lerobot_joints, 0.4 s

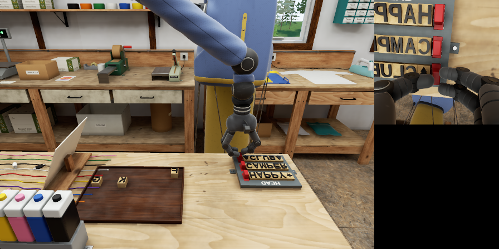R joints 105 6 -123 116 -52 -2 -88, 570 100 50, 1 6 -100, 24 -97 -5, 6, tips 0 -15 159, 15 13 161, -15 13 161. Torso joints 722. Base. Camera 1360 93 554, -87 -23 -44, -25 97 0
{"j1.pos": 104.8, "j2.pos": 6.4, "j3.pos": -123.4, "j4.pos": 116.2, "j5.pos": -52.4, "j6.pos": -1.6, "j7.pos": -88.4, "grip.pos": 4, "thumb_x.pos": 0.0, "thumb_y.pos": -15.4, "thumb_z.pos": 158.7, "index_x.pos": 15.2, "index_y.pos": 13.4, "index_z.pos": 161.3, "middle_x.pos": -15.2, "middle_y.pos": 13.5, "middle_z.pos": 160.7, "t1.pos": 721.7, "forward.pos": 0.0, "left.pos": 0.0, "turn_left.pos": 0.0}

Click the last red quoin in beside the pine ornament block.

{"j1.pos": 104.8, "j2.pos": 4.9, "j3.pos": -123.7, "j4.pos": 116.2, "j5.pos": -53.5, "j6.pos": -2.7, "j7.pos": -87.1, "grip.pos": 0, "thumb_x.pos": 0.0, "thumb_y.pos": -2.8, "thumb_z.pos": 150.1, "index_x.pos": 15.2, "index_y.pos": 3.2, "index_z.pos": 154.6, "middle_x.pos": -15.2, "middle_y.pos": 3.2, "middle_z.pos": 154.5, "t1.pos": 721.7, "forward.pos": 0.0, "left.pos": 0.0, "turn_left.pos": 0.0}
